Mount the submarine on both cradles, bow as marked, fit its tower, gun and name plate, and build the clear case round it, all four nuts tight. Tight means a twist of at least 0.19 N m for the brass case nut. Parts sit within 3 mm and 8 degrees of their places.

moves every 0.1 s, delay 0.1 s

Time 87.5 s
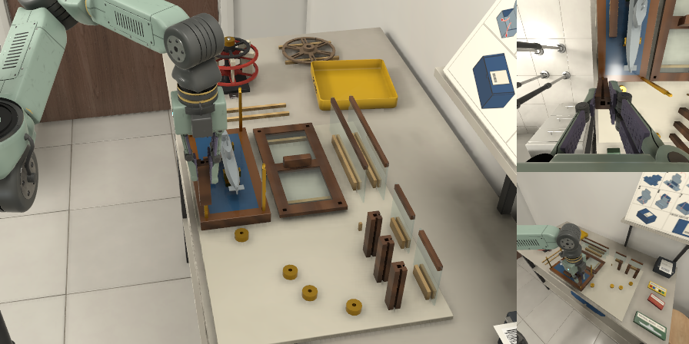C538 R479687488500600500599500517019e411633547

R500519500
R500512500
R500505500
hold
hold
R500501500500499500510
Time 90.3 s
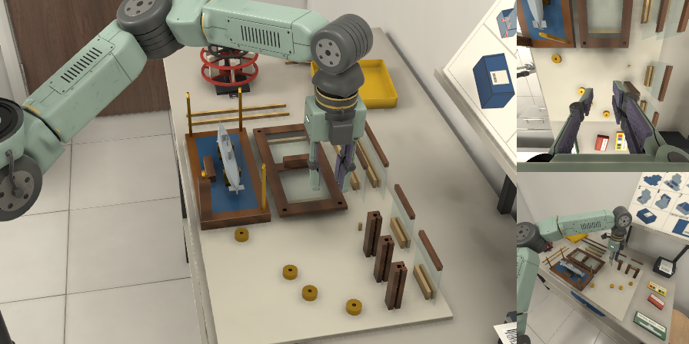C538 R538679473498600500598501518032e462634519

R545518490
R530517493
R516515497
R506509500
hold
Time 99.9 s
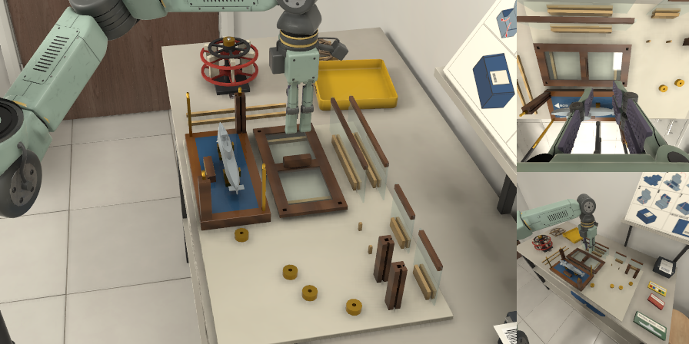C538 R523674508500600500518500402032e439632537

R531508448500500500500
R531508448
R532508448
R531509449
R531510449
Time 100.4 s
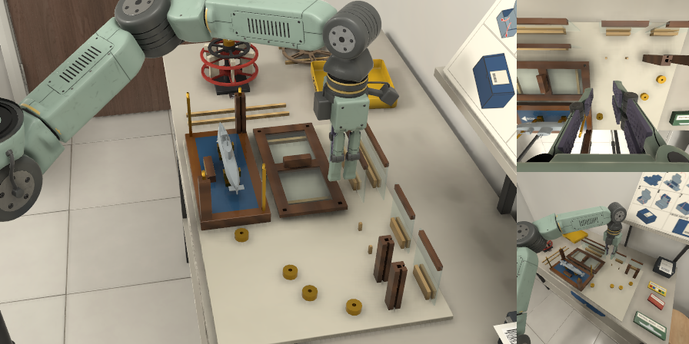C538 R540679479499600500518500402032e461633520

R530511450500500499500
R529512454
R526513461
R517513473
R508512487
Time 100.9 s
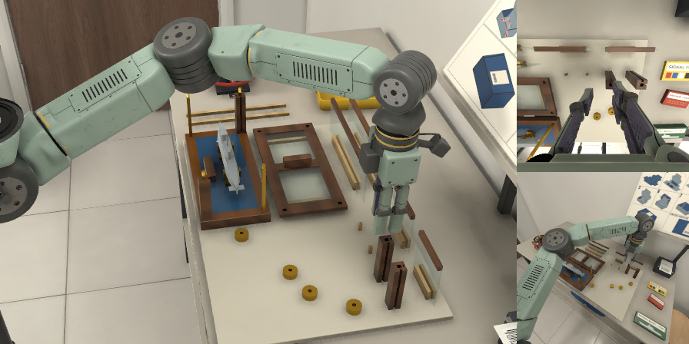C538 R553685456499600500518500402032e476638500

R503506496
hold
hold
hold
R500507500
R500514500
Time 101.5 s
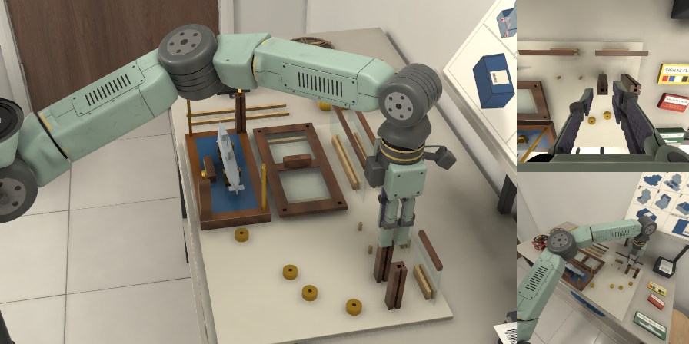C538 R554687455500600500518500402032e477639500

R500520501
R500521501
R500518500
R500513500
hold
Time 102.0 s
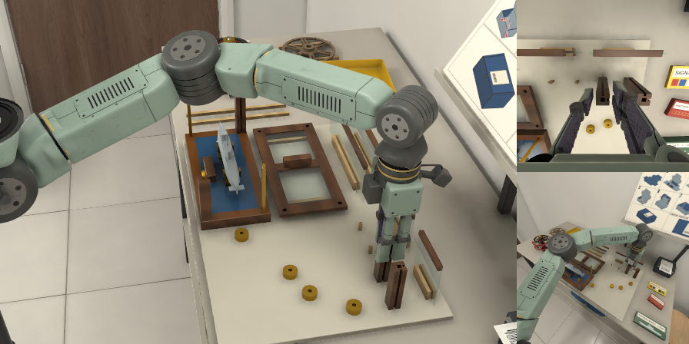C538 R554697455500600500518500402032e477643502

R500501500
R500500500500500500468
hold
hold
hold
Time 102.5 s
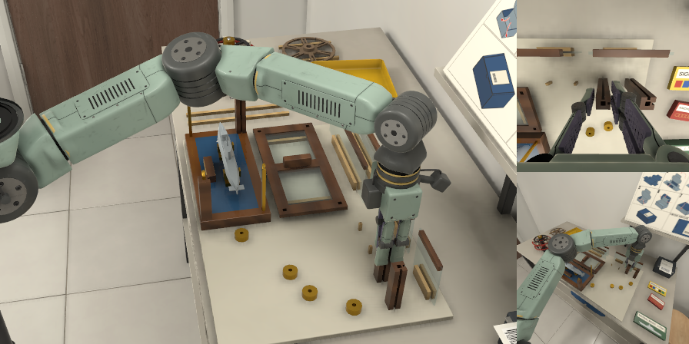C538 R554698455500600500518500402021e477643502

hold
hold
hold
hold
hold
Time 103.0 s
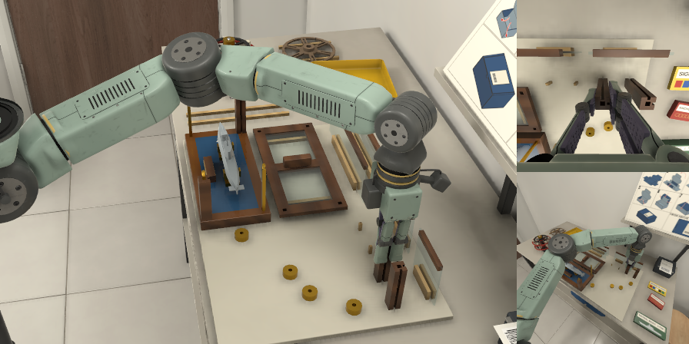C538 R554698455500600500518500402019e477643502

hold
R500491500
R499483501
R492480507
R484480517
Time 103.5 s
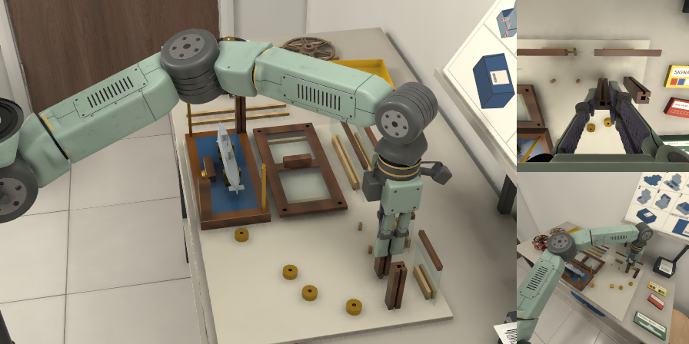C538 R553693456500600500518500402019e476640503

R473479531
R464480541
R459482545
R459483545
R459484546
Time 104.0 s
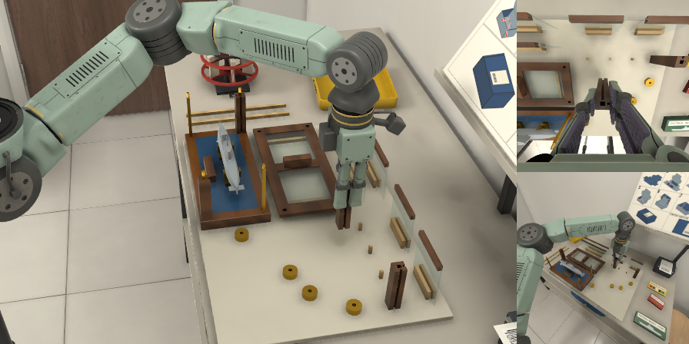C538 R534682477501600500518500402019e457633524

R458485546
R458485546e455497530
R457485547
R458486547
R459486546
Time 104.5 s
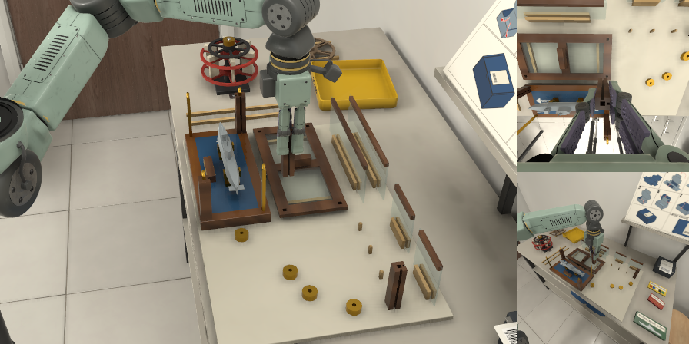C538 R511674503501600500518500402019e430630540

R459486546
R457486547
R458487546
R459488547
R458489547
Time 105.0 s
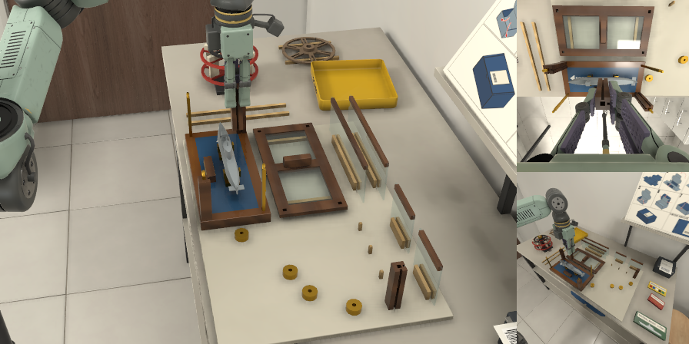C538 R488666528500600500518500402019e404632547

R458490547
R460492544501500501500
R466495537e469500496
R476501527e475493493
R488505515e486495495
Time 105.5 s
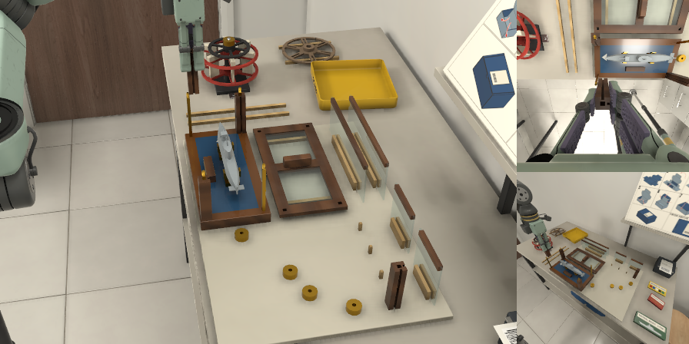C538 R469663549500600500518500402019e384633546

R495504506
hold
hold
hold
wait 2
R500503500
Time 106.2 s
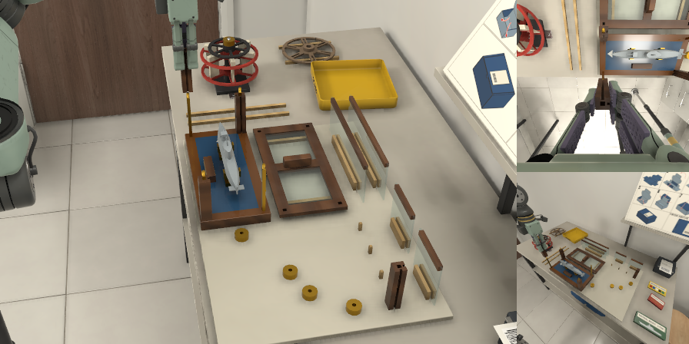C538 R468664551499600501518501402019e383633545

R500506500
R500506500
R500505500
R500503500
hold
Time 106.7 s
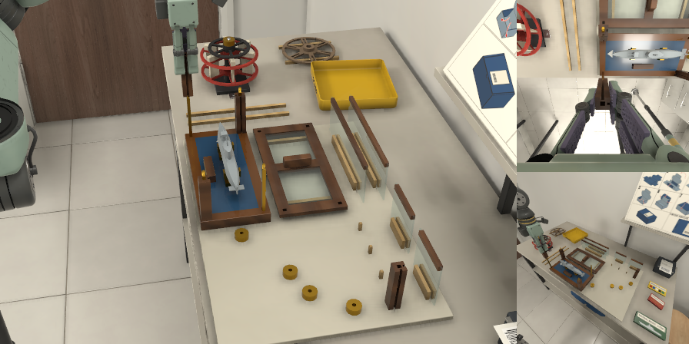C538 R468667551500600501518501402019e382634546

hold
R500505500
R500513500
R500522500
R500529500
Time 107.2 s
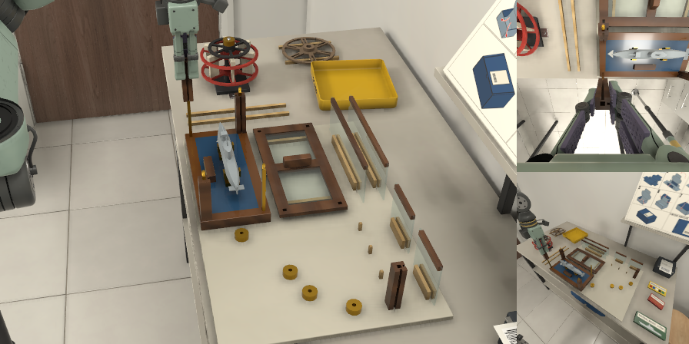C538 R468672551499600501518501402019e381637547

R500533500
R500534500
R499532500
R500526500
R500519500
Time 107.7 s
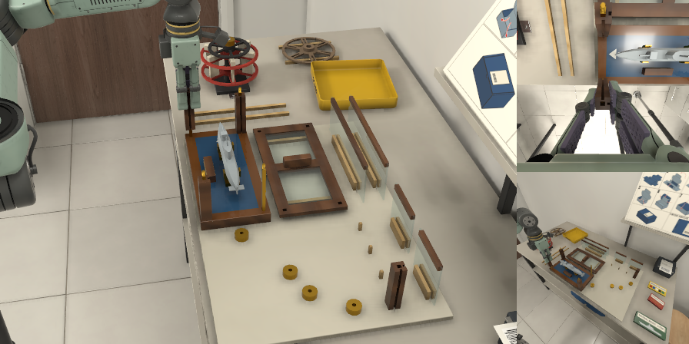C538 R468690551500600501518501402019e379645549

R500512500
R500505500
hold
R500501500
hold
R500501500500500500510
R500501500500500500509
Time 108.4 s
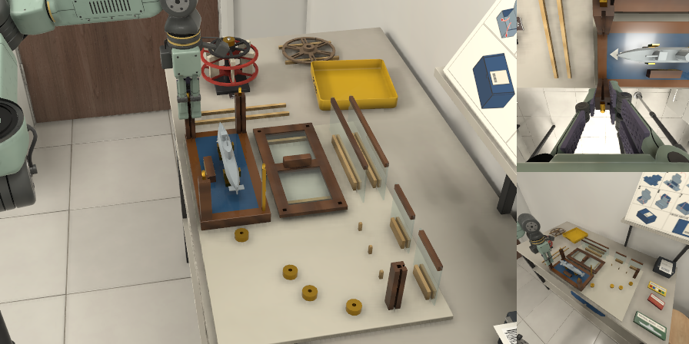C538 R468693551500600501518501402019e379646549

hold
hold
hold
hold
R500489500
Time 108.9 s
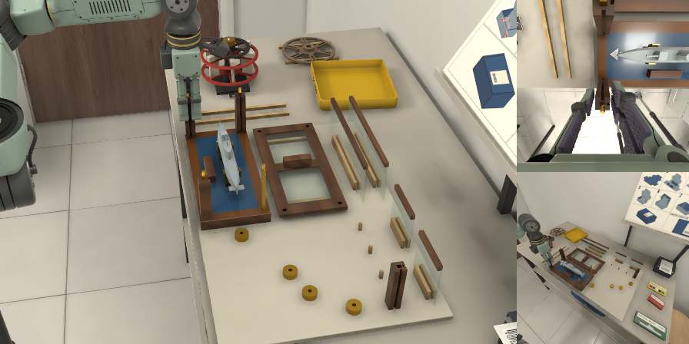C538 R467693551500600501518501402028e379646549

R501477499
R503469496
R507465491
R518468478
R530476463500500500504
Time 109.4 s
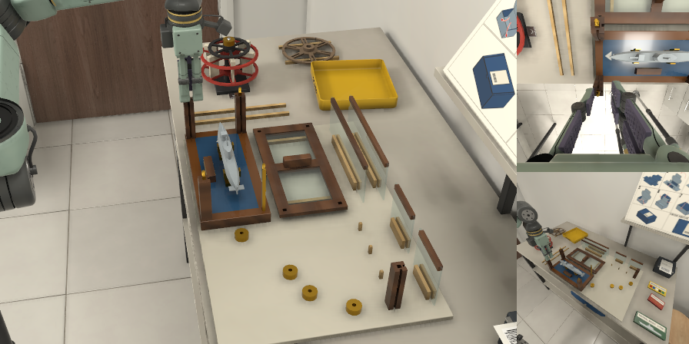C538 R472677546500600501518501402028e384638548

R538485454
R540492452
R540497451499500500500
R540500450
R540502450e551497492
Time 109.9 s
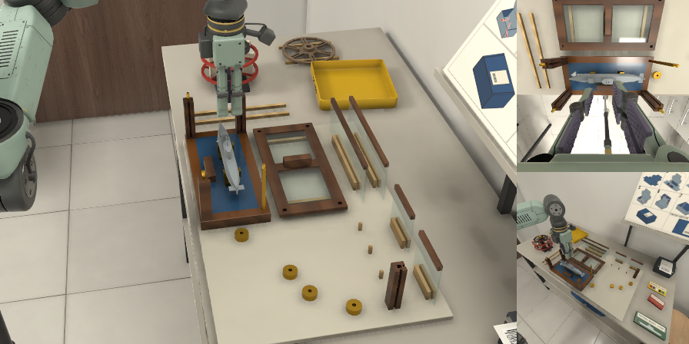C538 R493673519499600500518501402032e409629545

R541504450e557507492
R541505450e556507488
R540506451
R540506452
R541507451
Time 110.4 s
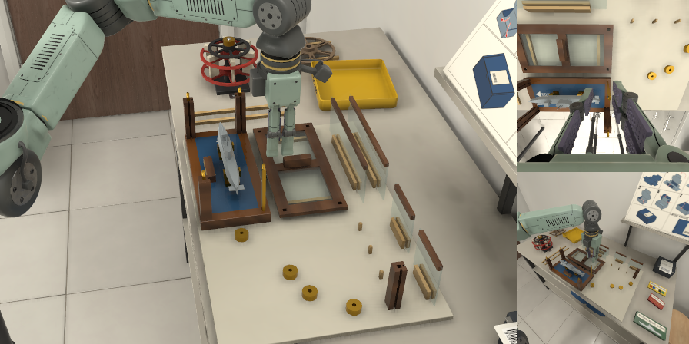C538 R515675491499600500518500402032e439630536

R540507451
R541507450
R541508450
R541509451
R540510452
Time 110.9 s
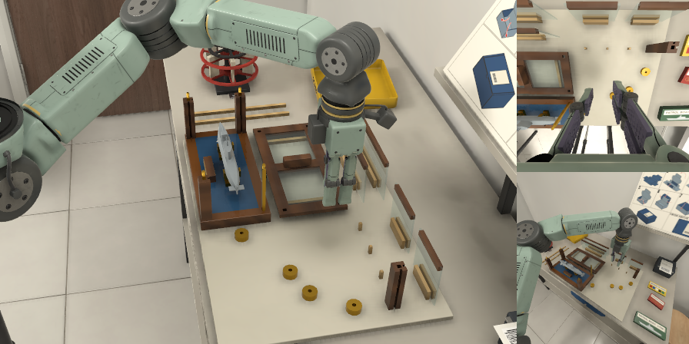C538 R537679464498600500518501402032e465631515

R540510451
R537511456
R534513460
R523513474500500498500
R513512486
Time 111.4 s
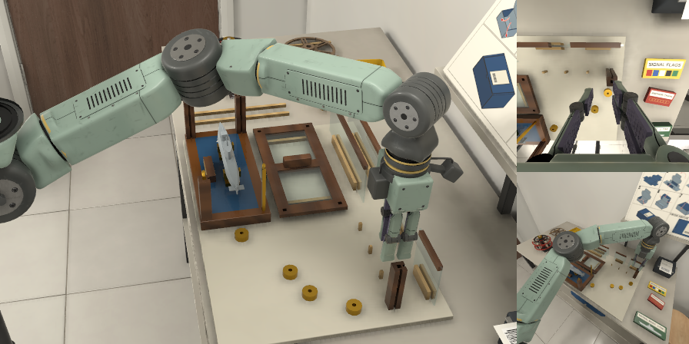C538 R555685441499600500518500402032e481638489

R507507496
hold
R500501501
hold
hold
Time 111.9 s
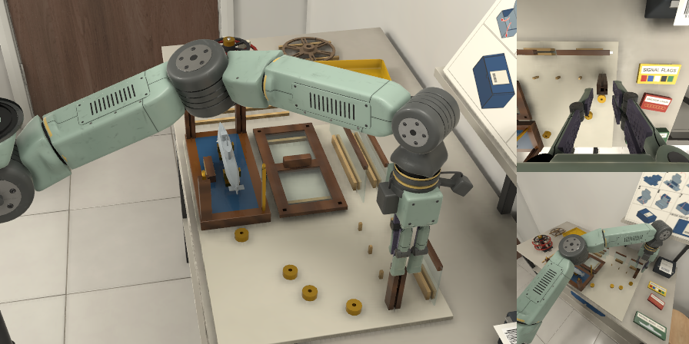C538 R557687440500600500518500402032e481639488

hold
R500506500
R500513500
R500519501
R500522501
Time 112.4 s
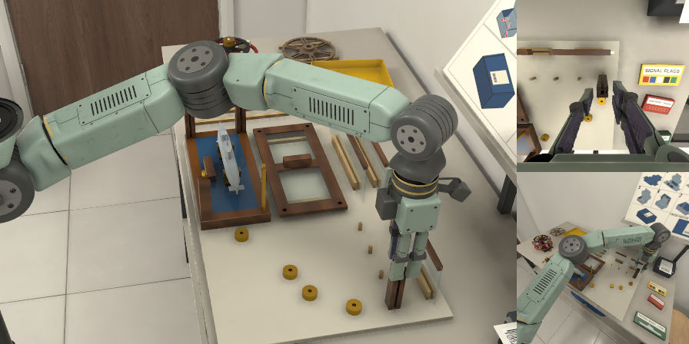C538 R557692440500600500518500402032e482641490

R500519500
R501513500
R500505500
R500501500
hold
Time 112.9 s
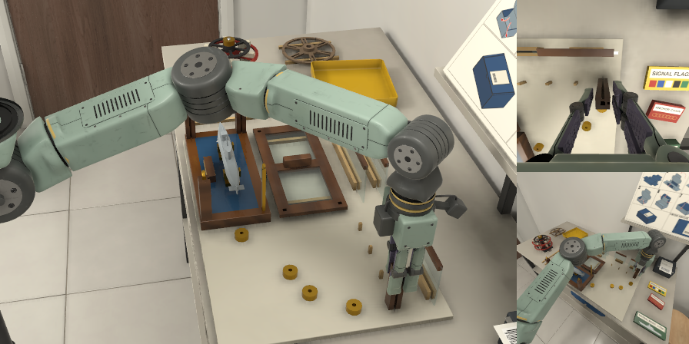C538 R557698440500600500518500402032e482644491

R500500500500500500468
hold
hold
hold
hold
hold
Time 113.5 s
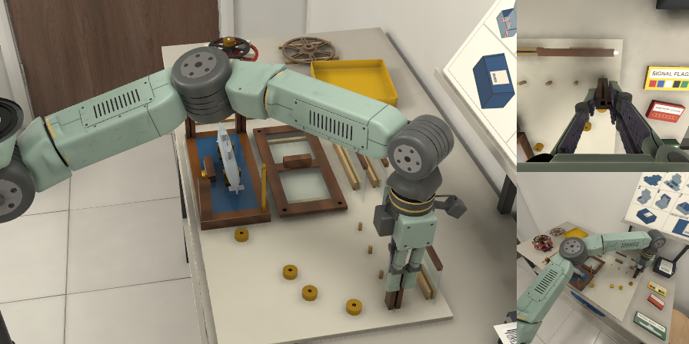C538 R557698440500600500518500402020e482644491

hold
hold
hold
hold
R500492500
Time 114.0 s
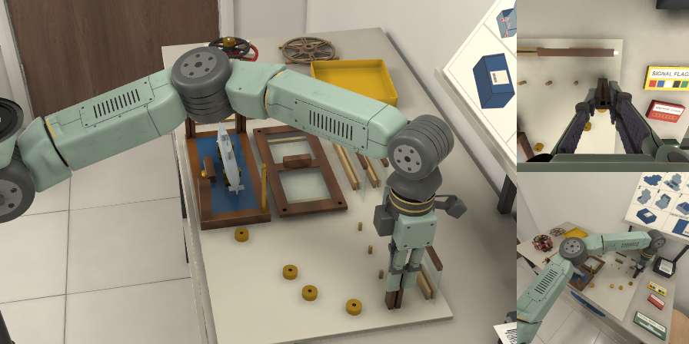C538 R557698440500600500518500402019e482644491

R499483500500501500500
R495479504500508500500
R491480509500516500500
R486481516500526500500
R480482520500534500500
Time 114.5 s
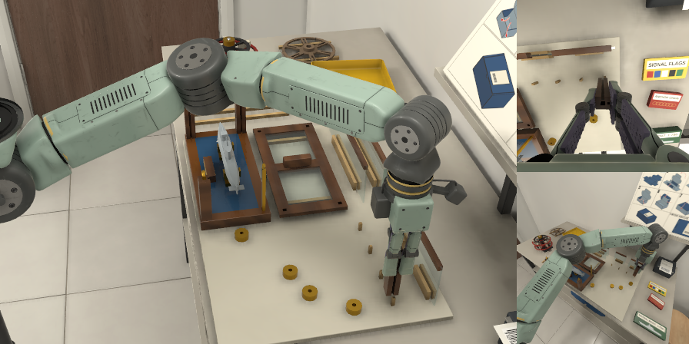C538 R554689443500600500500500400019e479639495

R478483522500537501500
R478485522500539501500
R478486522500539501500
R478486522500538501500
R478486522500538501500
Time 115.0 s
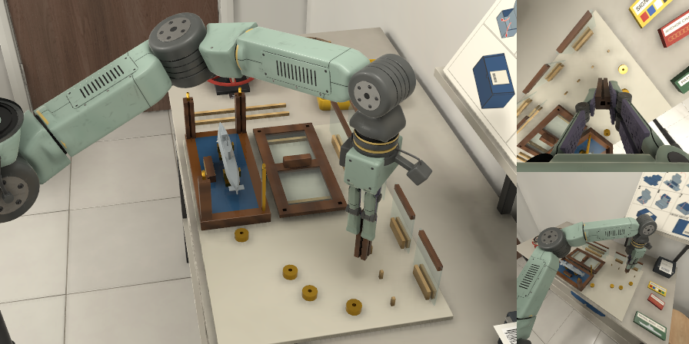C538 R542680455501600500434500425019e470636511

R478487522500539501500
R478488522500539501500
R479488522500538501500
R478487523500539500500
R478488522500539500500
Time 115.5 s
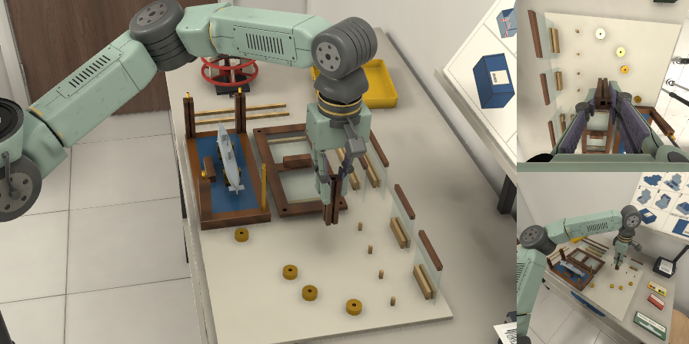C538 R530673468500600500401500490019e460637523

R478488522501539501500e480497517
R478488523501539501500e478494516
R477488523500540501500e479499517
R478489522500540501500e476495516
R478490522500539500500e475494515
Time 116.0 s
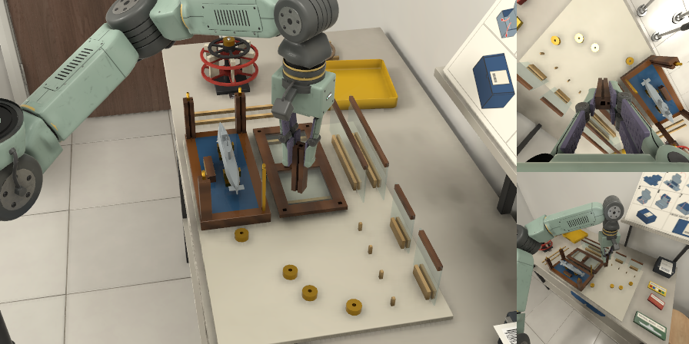C538 R517666480500600500421500561019e448635533

R478491522500538500500e474493513
R478493521500537501500e476498513
R480496517501533501500e480499511
R488502512501523500500e484498508
R495506508500513500500e489498504
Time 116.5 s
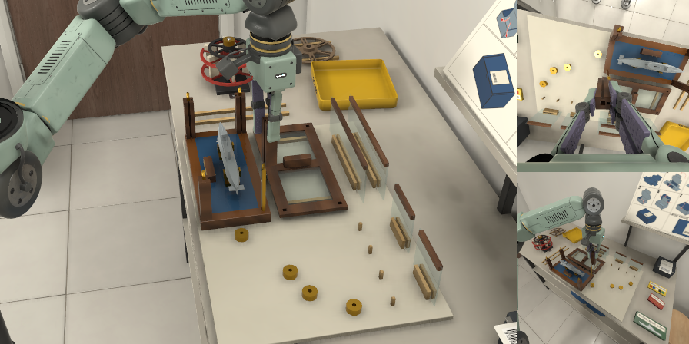C538 R506663491501600500475500597019e436634540

R499505504500505501500e495499501
hold
R500499500500500500500
hold
hold
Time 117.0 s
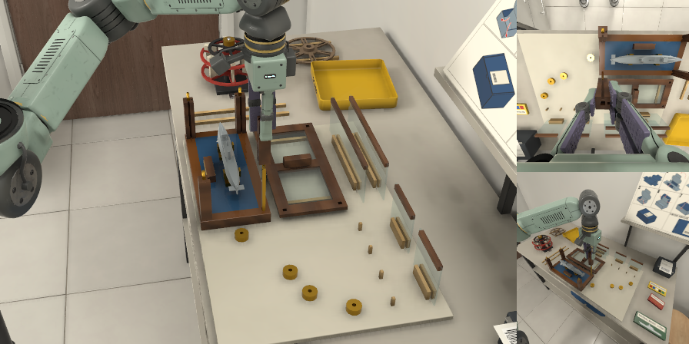C538 R505664493500600500482500598019e434634540

R500505499
R500509499
R500507500
hold
hold
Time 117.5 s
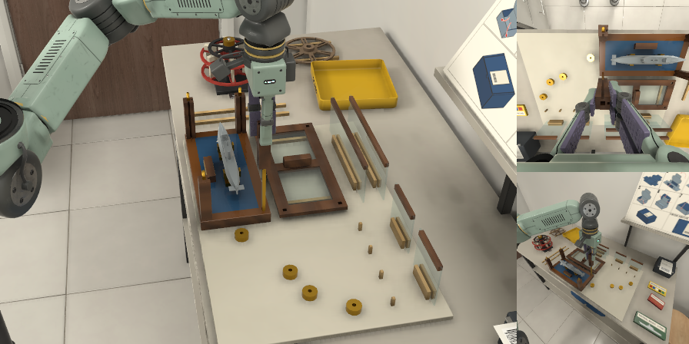C538 R505667492500600500482500598019e434635540

hold
R500506500
R500513500
R500522500
R500529500
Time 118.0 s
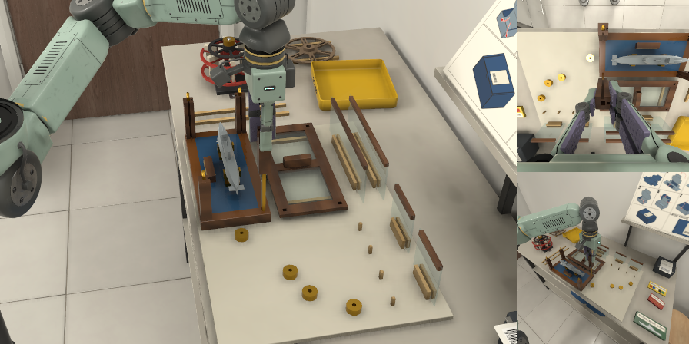C538 R505672492500600500482500598019e434638542

R500533500
R500533500
R500531500
R499527500
R500519500
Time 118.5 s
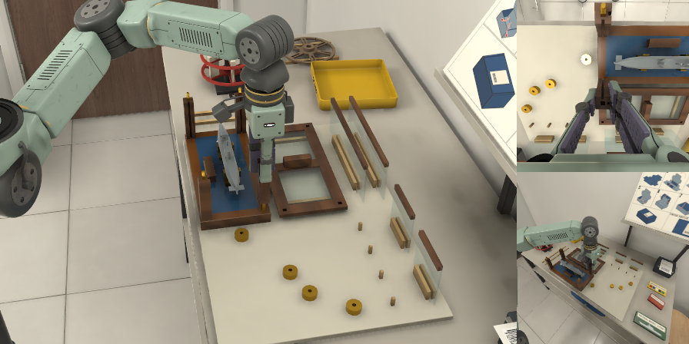C538 R505690492500600500482500598019e434646545

R500512500
R500506500
hold
hold
R500500500500500500510
R500500500500500500509
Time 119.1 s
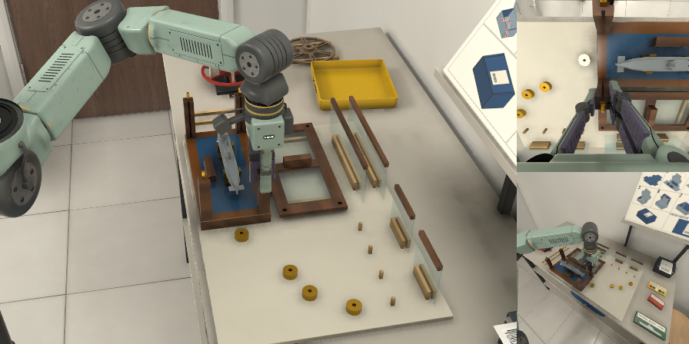C538 R505693492500600500482500598019e434648545

hold
hold
hold
hold
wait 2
R500490500
